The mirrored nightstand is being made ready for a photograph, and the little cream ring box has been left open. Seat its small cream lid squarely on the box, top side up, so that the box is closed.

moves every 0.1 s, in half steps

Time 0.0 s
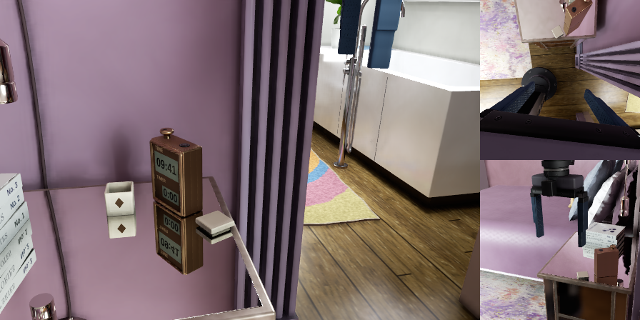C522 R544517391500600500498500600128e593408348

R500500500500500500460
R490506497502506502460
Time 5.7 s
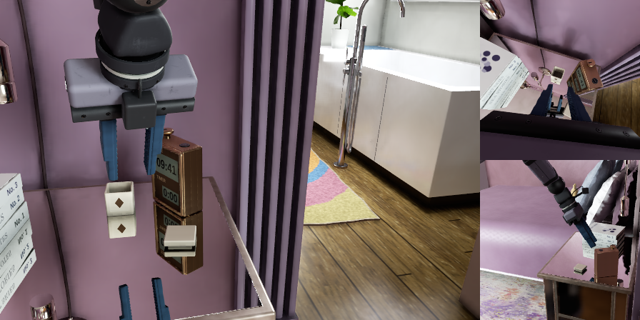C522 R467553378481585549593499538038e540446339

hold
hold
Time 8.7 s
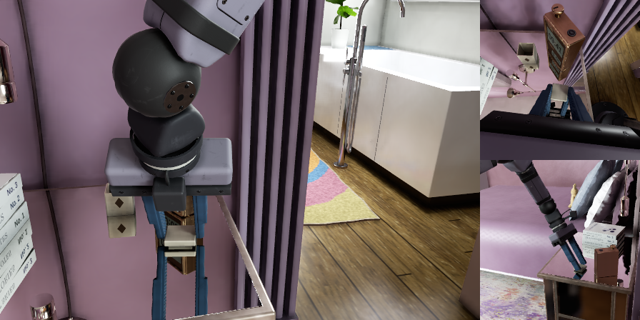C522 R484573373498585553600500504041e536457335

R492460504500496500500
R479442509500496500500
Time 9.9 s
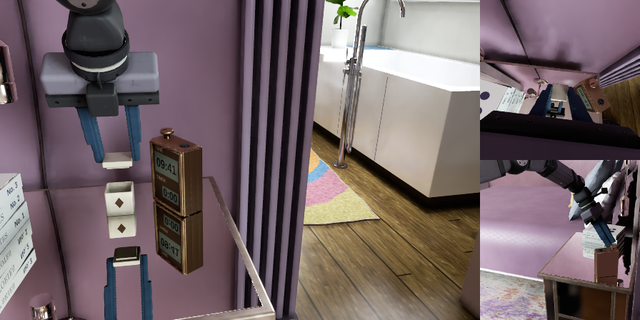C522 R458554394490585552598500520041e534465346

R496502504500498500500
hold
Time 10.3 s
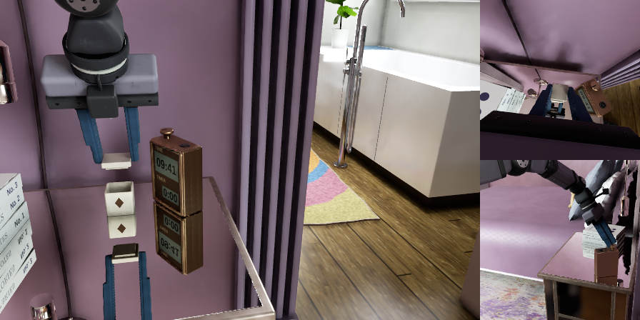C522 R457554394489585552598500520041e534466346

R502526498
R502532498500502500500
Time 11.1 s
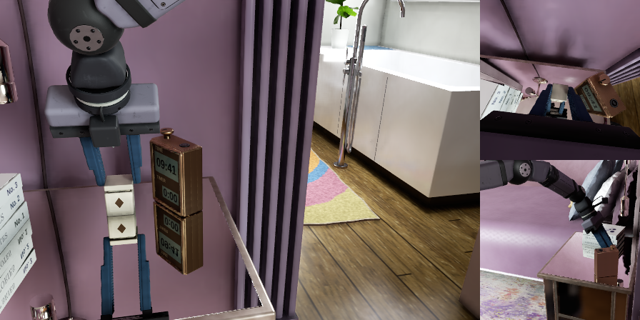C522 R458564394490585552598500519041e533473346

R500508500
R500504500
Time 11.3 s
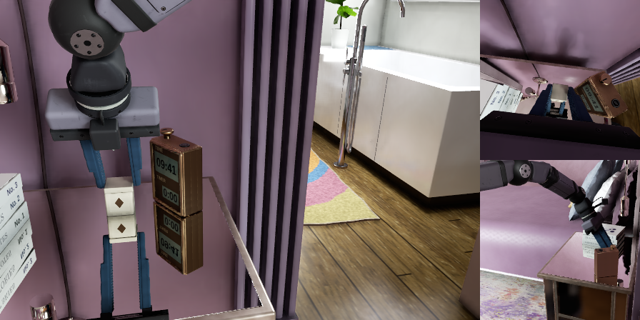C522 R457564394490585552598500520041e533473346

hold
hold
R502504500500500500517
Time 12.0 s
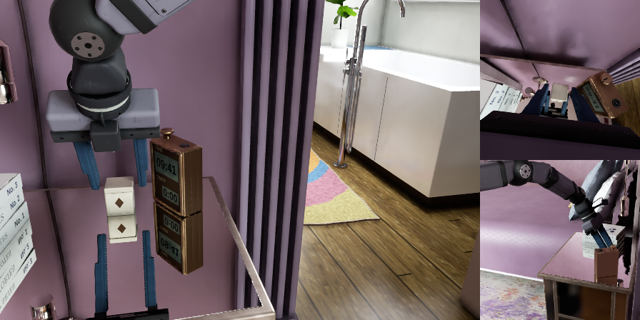C522 R458565394490585552598500519058e533474346

R500472500
R498444500
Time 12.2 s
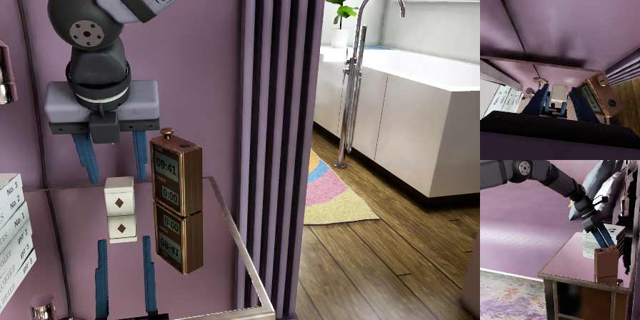C522 R457561394490585552598500520058e533471346

R500416500
R500410500
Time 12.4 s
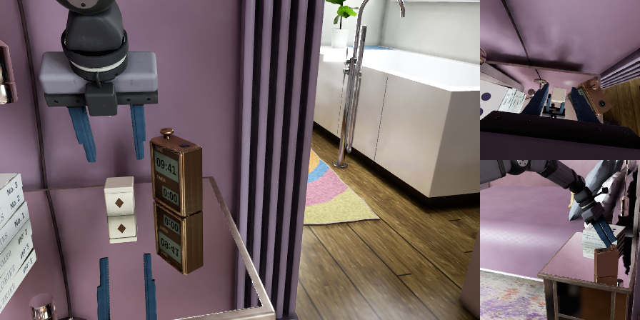C522 R457554394489585552598500520058e534465346

R500426500
R502454500
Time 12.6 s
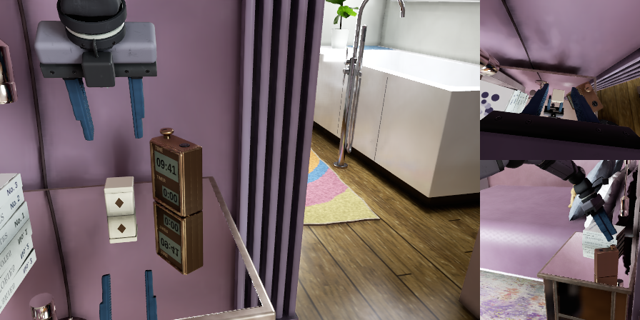C522 R457544394489585552598500520058e536460346

R500480500
R500496500
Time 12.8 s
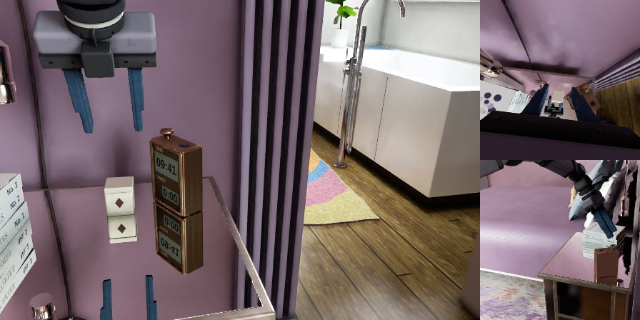C522 R458542394490585552598500520058e536458346

hold
hold
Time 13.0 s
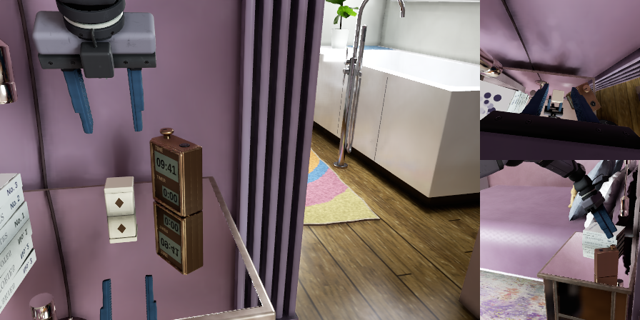C522 R458543394490585552598500520058e536459346

hold
hold
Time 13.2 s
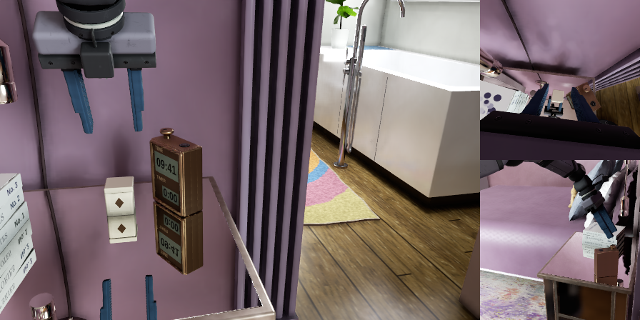C522 R458542394490585552598500520058e536459346

hold
hold
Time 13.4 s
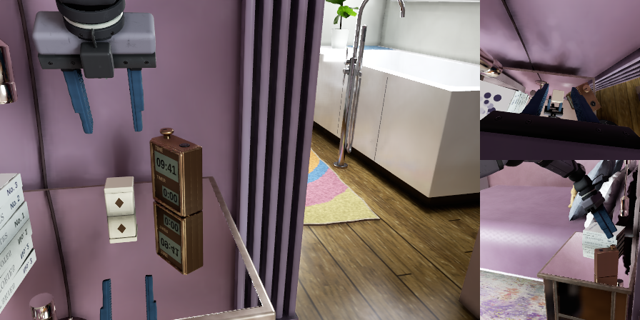C522 R458543394490585552598500520058e536459346

hold
hold
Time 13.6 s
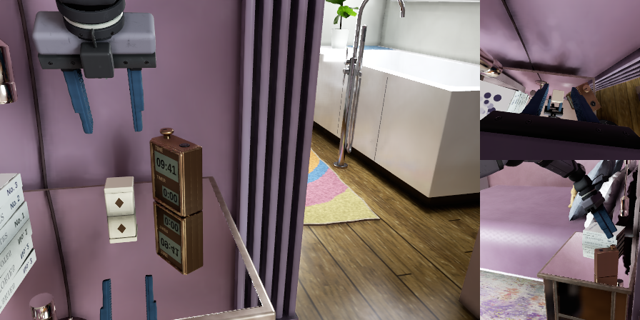C522 R458543394490585552598500520058e536459346

done
